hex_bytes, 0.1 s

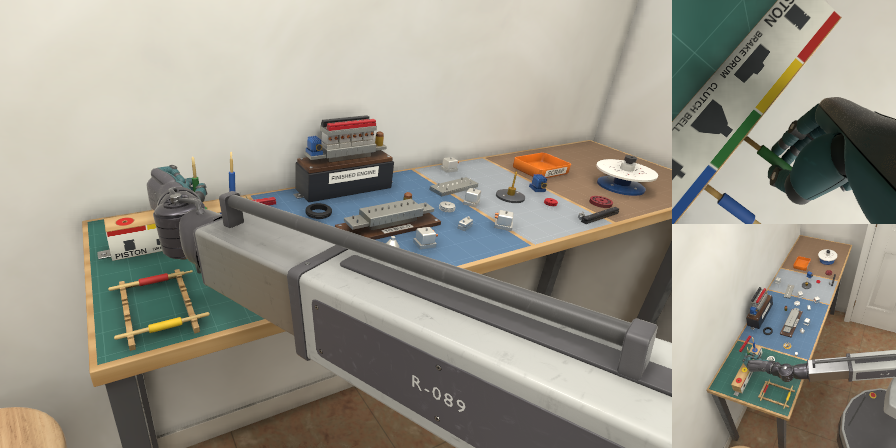R -244 367 783, 29 9 95, -96 8 28, 8, tips 15 37 122, 23 61 122, 6 59 123, -8 29 64, -17 31 57. Base. Camera 475, 2 48 88, 100 -4 0

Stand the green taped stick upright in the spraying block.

800800800800800800EF78067D980D80481E80780081A80780280680D800800800800800800
